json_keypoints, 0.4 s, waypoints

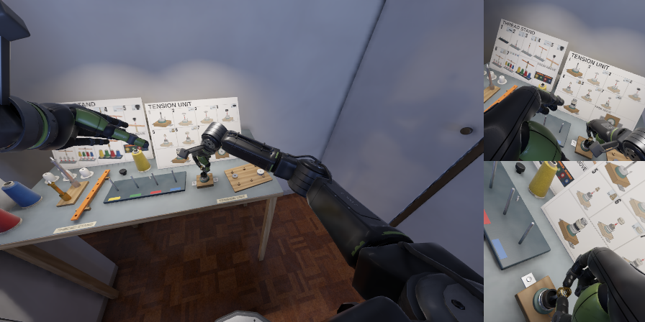R 623 -27 75, -1 -1 -100, 91 42 -1, 5, tips 17 32 107, 18 60 108, 7 44 68, -10 42 60, -22 41 55. L 464 104 349, 35 -66 -66, -87 -50 4, 96, tips 15 12 123, 21 -106 124, 4 -106 125, -13 -107 122, -28 -104 102. Camera 105 -26 522, 73 -24 -63, -31 -95 0
{"right": {"points": [623.6, -25.8, 194.9, 611.5, -32.5, 75.1, 634.1, -21.9, 74.8], "thumb": [17.4, 31.9, 106.7], "index": [18.4, 60.3, 107.9], "middle": [6.6, 43.7, 67.7], "ring": [-10.0, 41.8, 60.1], "little": [-21.7, 40.5, 54.6]}, "left": {"points": [422.4, 183.5, 428.9, 413.7, 75.2, 351.7, 514.2, 132.8, 346.6], "thumb": [15.0, 12.0, 123.1], "index": [21.1, -105.6, 124.2], "middle": [4.0, -106.2, 125.3], "ring": [-12.6, -106.9, 121.5], "little": [-28.2, -104.4, 102.2]}}

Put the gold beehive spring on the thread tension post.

{"right": {"points": [626.4, -28.7, 186.4, 616.7, -33.3, 66.4, 634.8, -24.8, 66.3], "thumb": [17.7, 34.7, 104.6], "index": [19.2, 56.4, 105.9], "middle": [6.6, 43.7, 67.8], "little": [-21.4, 40.5, 54.7]}, "left": {"points": [422.2, 183.5, 428.9, 413.6, 75.3, 351.6, 514.1, 132.9, 346.7]}}
